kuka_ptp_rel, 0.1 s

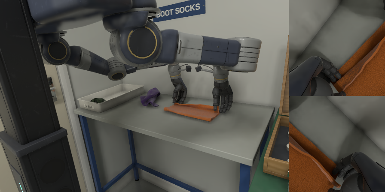R joints 29 77 -92 54 77 -73 23, 588 -211 29, -48 -3 -88, 88 5 -48, 33, tips 15 22 124, 22 69 127, 4 71 127, -13 69 122, -29 71 110. L joints -6 69 -54 32 46 -81 18, 605 13 28, -47 11 -88, -85 20 48, 30, tips 15 -24 124, 21 -70 126, 4 -70 126, -13 -73 123, -29 -74 110. Torso joints 606. Base. Camera -247 -522 384, 71 64 -29, 64 -76 -11

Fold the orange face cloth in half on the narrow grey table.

R: PTP_REL {A1 0.82, A2 -0.05, A3 -0.17, A4 1.56, A5 -1.03, A6 1.06, A7 1.01}
R: GRIP(44.9)
R: SET_ring({ring_x -0.3, ring_y 2.4, ring_z -0.3})
R: SET_little({little_x 0.3, little_y 1.1, little_z -0.2})
L: PTP_REL {A1 1.19, A2 -0.90, A3 -0.33, A4 2.79, A5 -0.89, A6 0.62, A7 1.37}
L: GRIP(45.1)
L: SET_index({index_x 0.4, index_y -1.6, index_z -0.2})
L: SET_middle({middle_x 0.0, middle_y -1.9, middle_z 0.4})
L: SET_ring({ring_x -0.1, ring_y -1.6, ring_z -0.3})
L: SET_little({little_x 0.4, little_y -0.9, little_z -0.3})
